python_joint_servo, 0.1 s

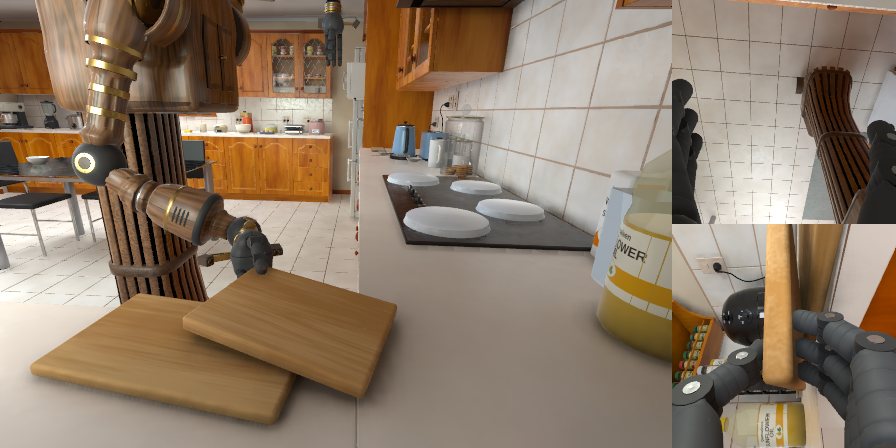R joints -19 10 89 -90 -67 -68, 392 -519 939, 42 -91 2, -1 -3 -100, 14, tips 0 -17 144, 23 14 146, 0 15 146, -23 16 146. L joints -3 147 115 -37 67 -76, 435 371 1379, 0 0 -100, 0 -100 0, 126, tips 0 76 145, 23 -74 147, 0 -74 147, -23 -74 147. Torso joints 912. Camera 542 -1003 1195, -6 95 -31, 100 7 2
right.servo_j([-0.332, 0.177, 1.550, -1.576, -1.173, -1.195])
right.gripper.move(0.014)
right.move_thumb(0.000, -0.017, 0.144)
right.move_index(0.023, 0.014, 0.146)
right.move_middle(0.000, 0.015, 0.146)
right.move_ring(-0.023, 0.016, 0.146)
left.servo_j([-0.046, 2.558, 2.001, -0.638, 1.169, -1.320])
left.gripper.move(0.126)
left.move_thumb(0.000, 0.076, 0.145)
left.move_index(0.023, -0.074, 0.147)
left.move_middle(0.000, -0.074, 0.147)
left.move_ring(-0.023, -0.074, 0.147)
torso.move(0.912)

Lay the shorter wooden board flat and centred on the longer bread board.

right.servo_j([-0.326, 0.173, 1.542, -1.582, -1.191, -1.191])
right.gripper.move(0.000)
right.move_thumb(0.000, 0.014, 0.127)
right.move_index(0.023, -0.003, 0.140)
right.move_middle(0.000, -0.002, 0.140)
right.move_ring(-0.023, 0.000, 0.141)
left.servo_j([-0.044, 2.556, 2.002, -0.640, 1.170, -1.319])
